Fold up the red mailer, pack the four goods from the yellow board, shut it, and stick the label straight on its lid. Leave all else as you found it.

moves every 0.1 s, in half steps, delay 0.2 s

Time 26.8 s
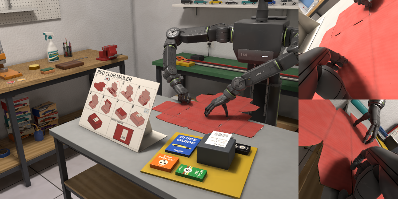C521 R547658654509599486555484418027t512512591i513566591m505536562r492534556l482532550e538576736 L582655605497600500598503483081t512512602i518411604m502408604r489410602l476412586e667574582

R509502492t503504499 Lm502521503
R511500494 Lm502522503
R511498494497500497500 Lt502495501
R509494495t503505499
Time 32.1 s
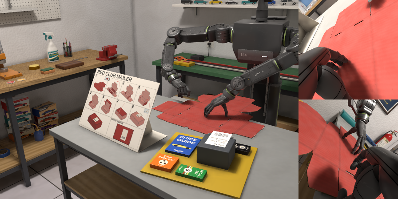C521 R547649654518595473553468421025t514513591i513566591m505536562r492534556l482532550e541576742 L582655605499600500598501483081t513509603i518410603m504406604r489410602l476412586e667573583

R505530496
R505522496 Lm500525502
R507514496501500502500 Lm500526502
R509508492
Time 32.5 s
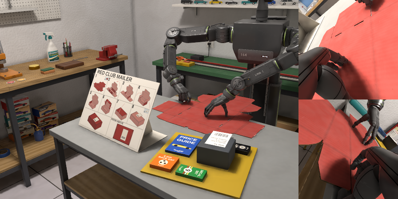C521 R547658655510598485553482417025t514513591i513566591m505536562r492534556l482532550e539575738 L582655605498600500598502483081t513510603i518411604m503407604r489410602l476412586e667573583

R514508489
R515508487 Lm501525502
R515508487
R517508486
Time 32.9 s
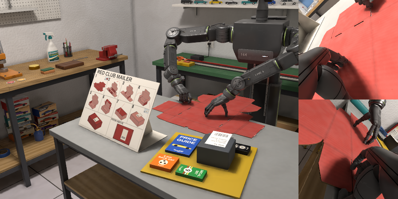C521 R548658654508599486554484417025t513513590i513566591m505536562r492534556l482532550e539576737 L582655605498600500598502483081t512510602i518411604m503409605r489410602l476412586e667573583

R515508487 Lm501525502
R514506489
R512504490 Lt504497500
R509502492497500497500t503503499 Lm501516502
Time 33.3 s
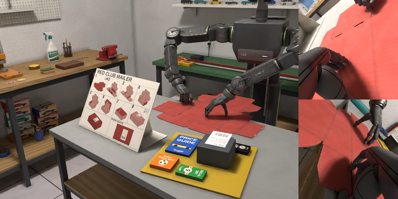C521 R550658653508599487554484417028t512511591i513566591m505536562r492534556l482532550e538576736 L582655605497600500598503483081t514509603i518411604m503416605r489410602l476412586e667574582

R508500494t503504499 Lt501498500m501511502
R508498494497500497500t503504499 Lt500498501m500507502
R508496494497500497500t503505499 Lm500504503
R508492494497500497500t503505499 Lt499498500m500501503
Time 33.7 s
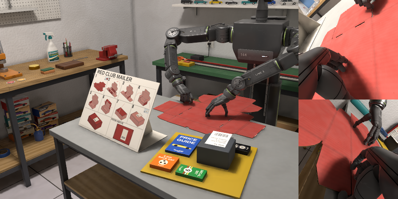C521 R550658653509599486554484417028t512511591i513566591m505536562r492534556l482532550e538576736 L582655605497600500598503483079t516508602i518411604m504424605r489410602l476412586e668574582

R506490495496500498500t503505498 Lt498498500m500497503
R506488495496500498500t503506498 Lt498498501m500494504
R506488495 Lt498497501m500491503
R505488493497500497500 Lm500488503
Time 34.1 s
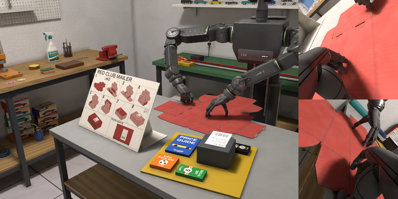C521 R550657652510598485554482418027t514511591i513566591m505536562r492534556l482532550e539576736 L582655605497600500599503483078t515509602i518411604m504427605r489410602l476412586e668574582

R506488492497500497500 Lt498497500m500485503
R506488492497500497500t502506497 Lt498498500m500482502
R508488494497502497500 Lm500479501
R508488491496502495500 Lt498499500m501477500
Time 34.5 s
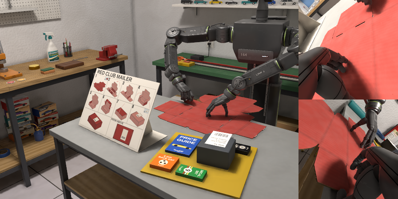C521 R550655652511598483554480418027t514512591i513566591m505536562r492534556l482532550e539575737 L583655605497600500599503483077t514507603i518411604m503426605r489410602l476412586e668574582

R510486490495500497500 Lm501475499
R510486490493500495500 Lm501474498
R505484491493500495500t499500500 Lt498500500m501473498
R503482495492502494500t498496502 Lm500474496
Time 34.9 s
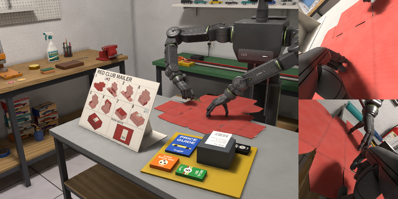C521 R552652651512597481553477419022t516517589i513566591m505536562r492534556l482532550e539575738 L583655605497600500599503484076t513506603i518411604m504423605r489410602l476412586e668574582

R503478495492500494500t498496502 Lm499493498
R509472492492500494500 Lm499503501
R518464488489500493500 Lt500498500m499507502
R526458478485500491500 Lm500509503
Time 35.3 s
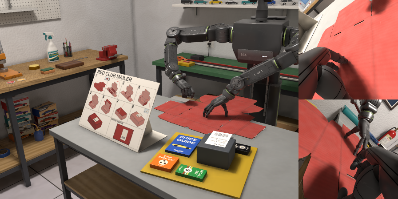C521 R552649650515596476552472419025t514514590i513566591m505536562r492534556l482532550e540575740 L582656605501600500599499483081t512508603i517411604m504397602r489410602l476412586e666573583

R534458472484500490500 Lm500511503
R539464468485500491500 Lt501498500m500514503
R528466477493500495500 Lm500516503
R508464494500500500500 Lm500518503
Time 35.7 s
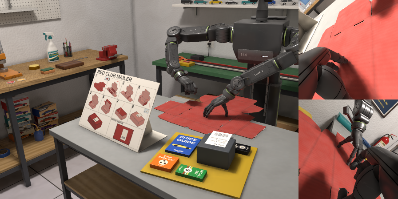C521 R556642647520593469551463422025t514513590i513566591m505536562r492534556l482532550e540575741 L582656605500600500599500483081t512508602i517411604m504399603r489410602l476412586e666573583

R477482519505500503500 Lt501498501m500519503
R450512543509500505500 Lm500519504
R443548550 Lm500519504
R452570542505500503500 Lm500520504
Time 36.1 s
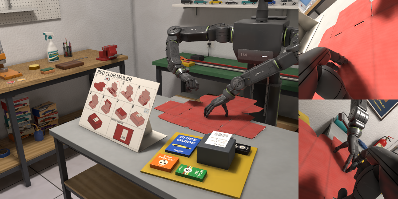C521 R557638647520593469550463422025t514513590i513566591m505536562r492534556l482532550e541574742 L582655605499600500599501483081t512509602i518411604m503404603r489410602l476412586e666573583

R469564525 Lm500521504
hold
Lt502497501m500522504
Lm500523503
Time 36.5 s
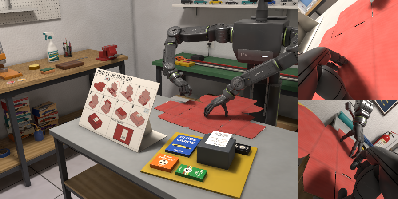C521 R549647653519594471551466421025t514513590i513566591m505536562r492534556l482532550e541575743 L582655605499600500599501483081t512510602i518411604m503405604r489410602l476412586e667573583

Lm500524503
Lm500525503
hold
Lm500526502
Lm500526502
Lm500527502
R502502499
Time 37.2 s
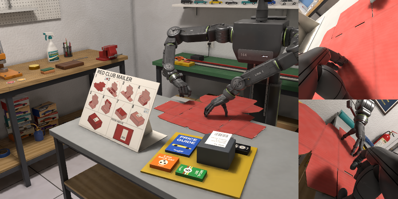C521 R548649654518594471551466421025t514513590i513566591m505536562r492534556l482532550e541575743 L582655605498600500598502483081t513510603i518411604m503407604r489410602l476412586e667573583

R507520499515502509500 Lm500527502
R513544503530504517500
R513550500531504519500 Lm500527501
R510542497519504513500e488500473 Lm500527501
R506528495 Lm500527501
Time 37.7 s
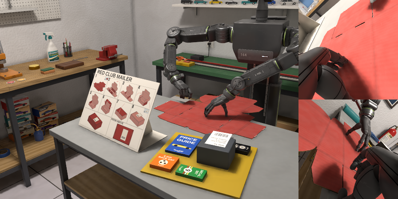C521 R549652654515596478552473419025t514513590i513566591m505536562r492534556l482532550e541575741 L582655605497600500598503483081t513510603i518411604m503409605r489410602l476412586e667573583

R505522496
R506514495 Lm500526502
R512508493t499499500
R515508487
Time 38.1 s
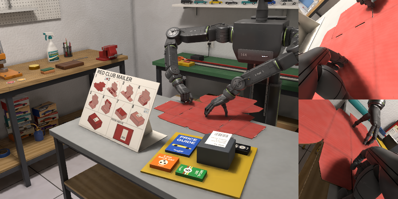C521 R550658654509599485551483416025t514513590i513566591m505536562r492534556l482532550e539576738 L582655605497600500598503483081t513510603i518411604m503410605r489410602l476412586e667573583

R517508486 Lt502497500
R516508484t502500500
R517508486
R517506486t503501500
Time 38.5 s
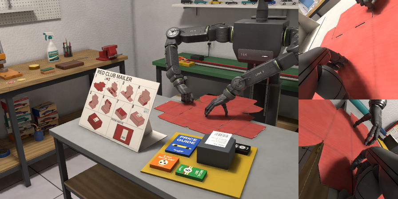C521 R551658653508599486551484416026t512512590i513566591m505536562r492534556l482532550e539576737 L582655605497600500598503483081t512510602i518411604m503411605r489410602l476412586e667574582

Rt503502500
R512504490t504503500 Lt501499501m501515502
R509502492497500497500 Lm502511502
R508500494 Lt500497501m501509502
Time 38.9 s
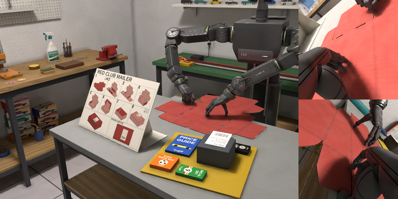C521 R552658652508599486552484416028t512511591i513566591m505536562r492534556l482532550e538576736 L582655605496600500598504483079t514508602i518411604m503423605r489410602l476412586e668574582

R508498494497500497500t504505499 Lt500496501m501506502
R508496494497500497500 Lm501503503
R508492494t504506499 Lt500498500m501500503
R506490495497500497500 Lt500498500m501497503
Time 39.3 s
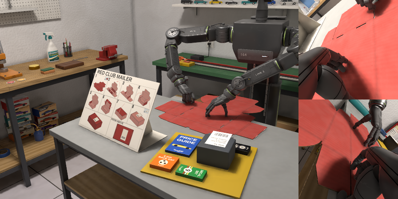C521 R553658652509599486552483416028t513511591i513566591m505536562r492534556l482532550e538576736 L582655605497600500599503483078t514508603i518411604m504425605r489410602l476412586e668574582

R506488495497500497500t503506498 Lm501494503
R508488494496500498500 Lt499498500m500491503
R508488494496500498500t503507497 Lm500489502
R508488494496500498500 Lm500486502
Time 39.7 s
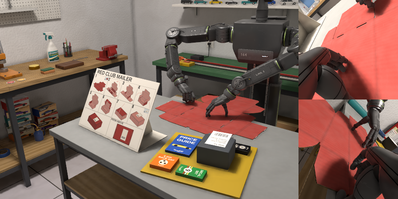C521 R553656652510598484551482416028t514511591i513566591m505536562r492534556l482532550e539576737 L582655605497600500599503483078t514508603i518411604m504425605r489410602l476412586e668574582

R506488492497500497500t502507497 Lm500484502
R508488491496500495500 Lm501482501
R508488491 Lm501479500
R510488490495502497500t501506497 Lm501478500
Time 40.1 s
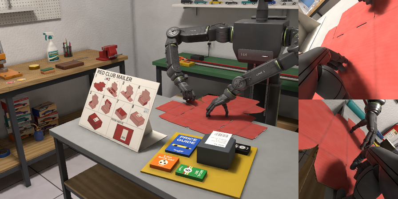C521 R553654652511598482552479417026t515512591i513566591m505536562r492534556l482532550e539575738 L583655605497600500599503483078t513507603i518411604m503424605r489410602l476412586e668574582

R510488490495502497500 Lm501476499
R511484488493500495500t501506497 Lm501475498
R511482485492500494500 Lt501500500m501473497
R511478485492500494500 Lt502500500m501473496
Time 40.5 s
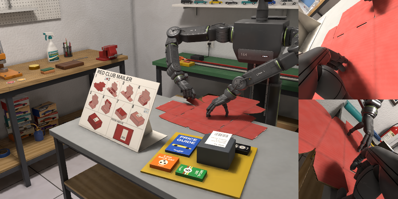C521 R554652652512597480551477417025t515513590i513566591m505536562r492534556l482532550e540575739 L583655605497600500599503484077t512507603i518411604m503422605r489410602l476412586e668574582

R513476484489500493500
R516466484488500492500t498497501 Lt504498501m499508502
R526456481484500490500t497495502 Lt504498501m499513503
R534456472484500490500 Lm499514503
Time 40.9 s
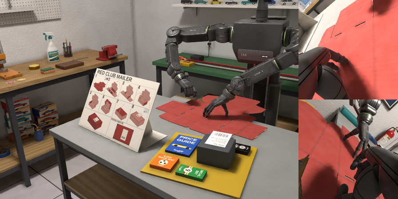C521 R555649649515596476550472418020t516518588i513566591m505536562r492534556l482532550e540575740 L582656605500600500599500483081t511509602i518410604m504396602r489410602l476412586e666573583

R537462467485500491500t499497501 Lt505498500i499501500m500514503
R525466477493500495500t500499501 Lm500515503
R505466496501502502500 Lt506498500m500516503
R475484523507500505500 Lt506498501m500518504
